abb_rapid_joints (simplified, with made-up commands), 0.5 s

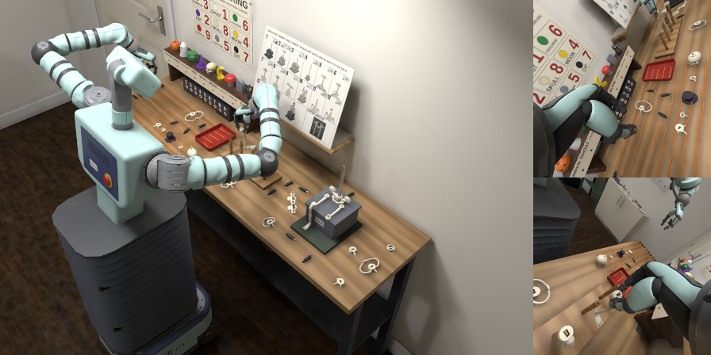R joints 78 37 -44 81 139 -108 -13, 503 -45 181, -9 -3 -100, -28 96 0, 4, tips 13 27 105, 13 52 105, 6 36 55. L joints 95 123 -85 114 143 -63 -13, 404 426 250, 0 -1 -100, -82 57 0, 14, tips 13 -21 105, 13 -58 106, 6 -37 62. Torso joints 211. Base. Camera -503 -1279 1409, 50 54 -68, 74 -67 1
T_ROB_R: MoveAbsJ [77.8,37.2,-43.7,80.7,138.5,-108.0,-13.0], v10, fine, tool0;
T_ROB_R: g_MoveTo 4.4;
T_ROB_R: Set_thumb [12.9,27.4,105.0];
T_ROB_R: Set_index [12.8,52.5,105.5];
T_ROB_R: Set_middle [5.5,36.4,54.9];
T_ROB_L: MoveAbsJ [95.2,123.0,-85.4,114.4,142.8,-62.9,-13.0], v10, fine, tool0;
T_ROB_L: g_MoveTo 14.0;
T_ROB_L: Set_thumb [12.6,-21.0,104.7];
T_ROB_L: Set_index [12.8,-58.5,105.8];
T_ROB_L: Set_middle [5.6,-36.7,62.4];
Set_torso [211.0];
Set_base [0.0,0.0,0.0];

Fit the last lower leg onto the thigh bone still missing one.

T_ROB_R: MoveAbsJ [81.4,48.0,-42.0,90.7,134.8,-99.4,6.0], v150, fine, tool0;
T_ROB_R: g_MoveTo 0.4;
T_ROB_R: Set_thumb [13.7,35.9,102.8];
T_ROB_R: Set_index [13.8,45.0,103.3];
T_ROB_R: Set_middle [5.5,36.4,55.6];
T_ROB_L: MoveAbsJ [95.2,123.0,-85.3,114.5,142.8,-62.9,-12.9], v10, fine, tool0;
T_ROB_L: g_MoveTo 13.8;
T_ROB_L: Set_thumb [12.8,-21.2,104.7];
T_ROB_L: Set_index [12.8,-58.4,105.7];
T_ROB_L: Set_middle [5.6,-36.8,62.5];
